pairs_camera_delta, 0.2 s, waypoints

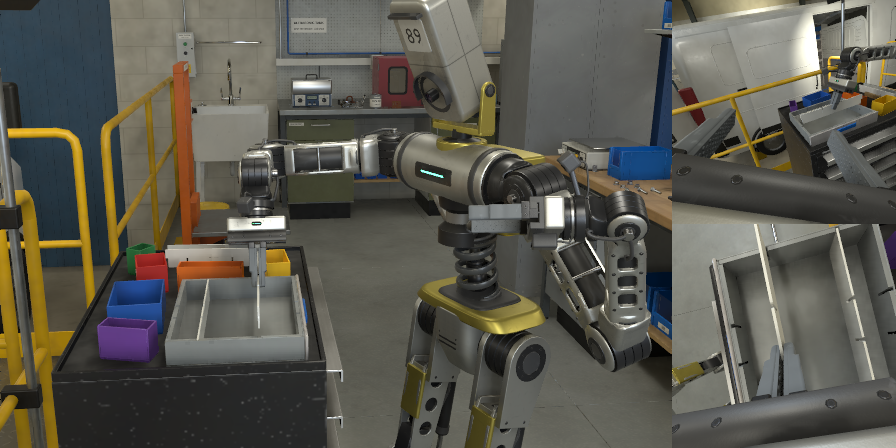R -148 108 1453, 5 99 -16, -100 3 -9, 3. L 213 -6 1147, -98 2 21, 21 16 96, 110. Base. Camera 586, 0 -96 -27

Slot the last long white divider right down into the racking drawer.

R: position x=+1 y=+6 z=+1 rotation rx=-0.1 ry=+0.1 rz=+0.1 grip=-3 | L: position x=+0 y=+0 z=+1 | base forward=+0 left=+0 turn_left=-0.1
